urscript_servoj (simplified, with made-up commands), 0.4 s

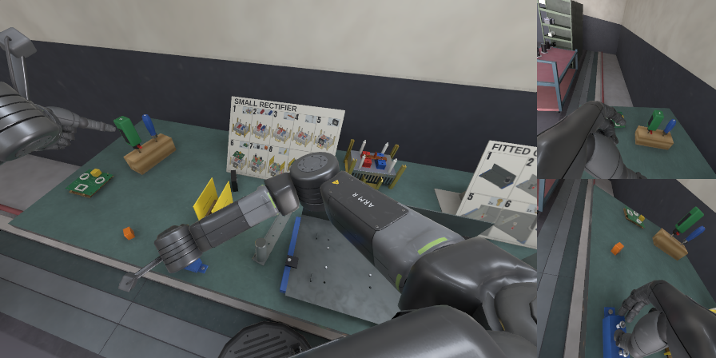R joints 71 -1 -105 94 -148 70 -96, 367 161 48, 0 0 -100, 89 45 0, 19, tips 15 30 124, 24 64 125, 6 63 126, -10 40 66, -21 39 59. L joints 84 53 -68 118 -144 94 -45, 541 254 381, 69 -33 -65, -42 -91 1, 56, tips 15 3 125, 15 -94 125, 6 -43 74, -10 -40 66, -21 -39 59. Torso joints 387. Base. Head -16 47. Camera 57 -14 632, 66 -19 -73, -27 -96 0
right: servoj([1.2467, -0.0204, -1.8268, 1.6413, -2.5763, 1.2201, -1.6812])
right: rq_move(205)
right: set_thumb([0.015, 0.030, 0.124])
right: set_index([0.024, 0.064, 0.125])
right: set_middle([0.006, 0.063, 0.126])
right: set_ring([-0.010, 0.040, 0.066])
right: set_little([-0.021, 0.039, 0.059])
left: servoj([1.4581, 0.9225, -1.1798, 2.0571, -2.5061, 1.6474, -0.7775])
left: rq_move(105)
left: set_thumb([0.015, 0.003, 0.125])
left: set_index([0.015, -0.094, 0.125])
left: set_middle([0.006, -0.043, 0.074])
left: set_ring([-0.010, -0.040, 0.066])
left: set_little([-0.021, -0.039, 0.059])
set_torso([0.387])
set_base([0.000, 0.000, 0.0000])
set_head([-0.2769, 0.8229])

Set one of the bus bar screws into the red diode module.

right: rq_move(242)
right: set_thumb([0.015, 0.036, 0.124])
right: set_index([0.024, 0.058, 0.125])
right: set_middle([0.006, 0.053, 0.125])
right: set_ring([-0.010, 0.040, 0.065])
left: rq_move(111)
left: set_thumb([0.015, 0.000, 0.125])
left: set_index([0.016, -0.093, 0.126])
left: set_middle([0.007, -0.043, 0.074])
set_base([0.000, 0.000, -0.0002])
set_head([-0.2755, 0.8223])
